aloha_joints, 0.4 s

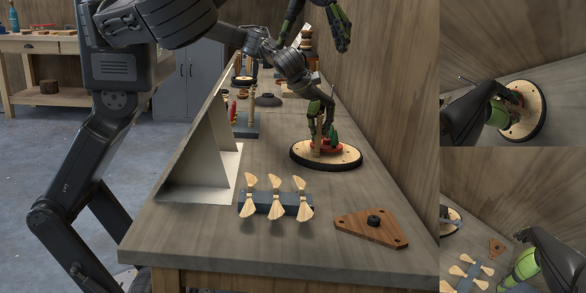R joints 98 54 -66 120 -104 98 -118, 448 -205 375, 0 0 -100, 100 0 0, 96, tips 15 -12 123, 21 106 124, 4 106 125, -13 107 122, -28 104 102. L joints 72 22 -87 98 36 -96 103, 524 73 107, 2 -2 -100, -88 -47 -1, 13, tips 15 -31 125, 24 -58 126, 6 -59 126, -9 -40 63, -22 -40 57. Torso joints 453. Base. Camera 362 -1007 464, -11 93 -36, 99 12 1
[1.249, 0.384, -1.520, 1.702, 0.624, -1.669, 1.790, 0.14, 0.015, -0.031, 0.125, 0.024, -0.058, 0.126, 0.006, -0.059, 0.126, -0.009, -0.040, 0.063, -0.022, -0.040, 0.057, 1.715, 0.941, -1.154, 2.095, -1.821, 1.713, -2.066, 1.00, 0.015, -0.012, 0.123, 0.021, 0.106, 0.124, 0.004, 0.106, 0.125, -0.013, 0.107, 0.122, -0.028, 0.104, 0.102, 0.453, 0.000, 0.000, 0.000]

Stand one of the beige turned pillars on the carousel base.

[1.248, 0.384, -1.521, 1.701, 0.623, -1.666, 1.791, 0.12, 0.016, -0.031, 0.125, 0.024, -0.058, 0.127, 0.006, -0.057, 0.125, -0.010, -0.040, 0.063, -0.022, -0.040, 0.056, 1.715, 0.941, -1.154, 2.094, -1.822, 1.713, -2.067, 1.00, 0.015, -0.012, 0.123, 0.021, 0.106, 0.124, 0.004, 0.106, 0.125, -0.013, 0.107, 0.122, -0.028, 0.104, 0.102, 0.453, 0.000, 0.000, 0.000]
